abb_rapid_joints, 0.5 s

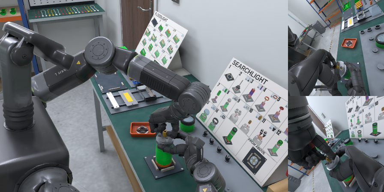R joints 64 53 -62 107 -51 33 -160, 465 -44 912, -41 88 -25, 91 42 0, 50, tips 16 15 124, 25 82 125, 7 80 125, -10 43 56, -22 41 51. L joints 129 -15 -118 62 129 -112 173, 462 -37 936, 1 0 -100, 34 -94 0, 4, tips 17 -32 106, 18 -59 106, 6 -43 69, -10 -40 61, -21 -39 55. Torso joints 177. Base. Camera 33 -610 1533, 44 72 -53, 85 -52 0
T_ROB_R: MoveAbsJ [63.9,52.8,-61.5,107.4,-50.6,33.0,-160.4], vmax, fine, tool0;
T_ROB_R: g_MoveTo 50.5;
T_ROB_R: Set_thumb [16.2,15.3,124.3];
T_ROB_R: Set_index [24.9,81.6,125.5];
T_ROB_R: Set_middle [6.9,80.0,125.5];
T_ROB_R: Set_ring [-9.9,43.3,55.7];
T_ROB_R: Set_little [-21.6,41.5,51.0];
T_ROB_L: MoveAbsJ [129.2,-14.8,-118.5,61.8,128.7,-112.5,173.0], vmax, fine, tool0;
T_ROB_L: g_MoveTo 3.8;
T_ROB_L: Set_thumb [17.2,-32.2,106.5];
T_ROB_L: Set_index [18.4,-58.8,106.4];
T_ROB_L: Set_middle [6.2,-43.3,68.7];
T_ROB_L: Set_ring [-9.8,-40.2,61.3];
T_ROB_L: Set_little [-21.2,-39.5,55.4];
Set_torso [176.8];
Set_base [0.0,0.0,0.0];

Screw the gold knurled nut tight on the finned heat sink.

T_ROB_R: MoveAbsJ [63.0,52.7,-61.4,106.8,-50.6,33.1,-161.7], vmax, fine, tool0;
T_ROB_R: g_MoveTo 35.6;
T_ROB_R: Set_thumb [13.3,65.1,104.3];
T_ROB_R: Set_index [21.8,53.8,119.7];
T_ROB_R: Set_middle [6.2,56.6,118.2];
T_ROB_R: Set_ring [-10.1,43.6,55.4];
T_ROB_R: Set_little [-21.1,41.5,51.1];
T_ROB_L: MoveAbsJ [125.2,-1.4,-101.4,92.1,90.9,-105.8,137.2], vmax, fine, tool0;
T_ROB_L: g_MoveTo 0.0;
T_ROB_L: Set_thumb [18.3,-39.5,102.9];
T_ROB_L: Set_index [18.9,-53.6,104.0];
T_ROB_L: Set_middle [6.3,-43.3,63.9];
T_ROB_L: Set_ring [-9.8,-41.2,56.7];
T_ROB_L: Set_little [-21.3,-40.7,52.8];
Set_base [-0.2,-0.1,0.0];
